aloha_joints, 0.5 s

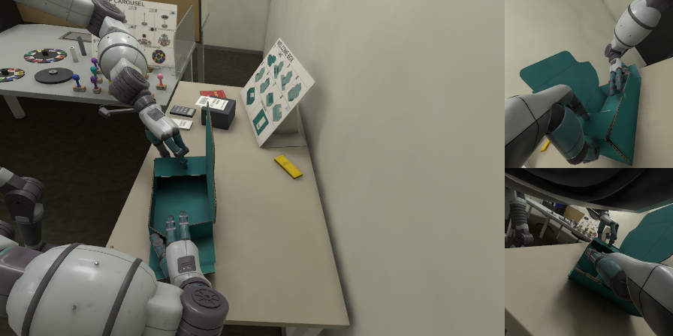R joints 78 28 -40 31 101 -99 -109, 770 -315 730, -14 32 -94, -18 92 34, 36, tips 74 127 92, 38 178 120, 6 190 125. L joints 78 40 -80 109 15 -39 49, 718 -30 827, 35 -19 -92, -69 61 -39, 34, tips 21 -21 153, 22 -95 154, 8 -54 92. Torso joints 463. Base. Camera 872 -649 1384, 9 74 -67, 99 -2 11
[1.362, 0.699, -1.392, 1.901, 0.253, -0.678, 0.858, 0.28, 0.021, -0.021, 0.153, 0.022, -0.095, 0.154, 0.008, -0.054, 0.092, 1.354, 0.486, -0.705, 0.539, 1.765, -1.736, -1.900, 0.30, 0.074, 0.127, 0.092, 0.038, 0.178, 0.120, 0.006, 0.190, 0.125, 0.463, 0.000, 0.000, 0.000]

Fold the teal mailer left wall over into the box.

[1.579, 0.693, -1.601, 1.817, 0.642, -0.525, 0.585, 0.00, 0.023, -0.046, 0.150, 0.024, -0.074, 0.152, 0.008, -0.054, 0.084, 1.358, 0.478, -0.731, 0.533, 1.729, -1.706, -1.870, 0.18, 0.065, 0.130, 0.092, 0.039, 0.179, 0.115, 0.002, 0.180, 0.136, 0.462, 0.000, 0.000, 0.000]
